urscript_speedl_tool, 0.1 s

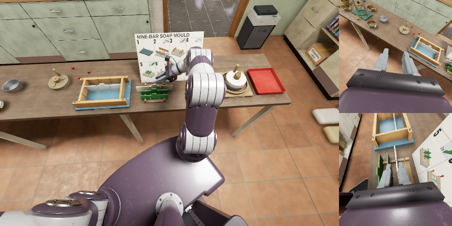R -72 652 577, -83 55 -5, -7 0 100, 19. L -611 379 122, -41 57 72, 87 1 48, 39. Base. Camera 769, 0 88 47, 100 0 0

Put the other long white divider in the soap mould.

speedl(in_tool([0.002, 0.003, 0.058, 0.00, 0.00, 0.00]), a=5) # right
rq_move(204) # right
speedl(in_tool([0.000, 0.000, 0.000, 0.00, 0.00, 0.00]), a=5) # left
rq_move(148) # left
set_base([0.000, 0.000, 0.00])
